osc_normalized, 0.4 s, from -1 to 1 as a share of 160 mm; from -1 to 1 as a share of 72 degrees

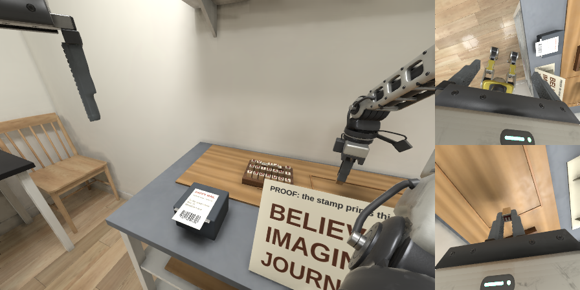R 182 -611 100, -1 1 -100, -26 97 1, 17. L 341 5 356, 0 0 -100, 0 -100 0, 110. Base. Camera 112 -57 396, 71 -56 -43, -62 -78 0

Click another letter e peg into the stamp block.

[0.644, 0.111, -0.022, -0.008, -0.001, 0.117, 0.84, 0.000, 0.000, 0.000, 0.000, 0.000, 0.000, -1.00, 0.000, 0.000, 0.000]
